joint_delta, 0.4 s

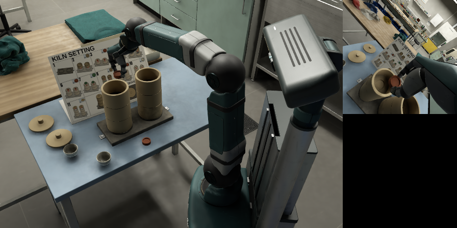R joints 42 -1 99 45 0, 440 -328 303, 0 0 -100, 74 -67 0, 18, tips 15 24 124, 15 69 125, 7 45 65. Torso joints 475. Base. Camera 156 680 1006, 7 -75 -66, -100 -9 0

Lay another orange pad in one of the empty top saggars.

R490543497459499485t500504499i500495499m500499502
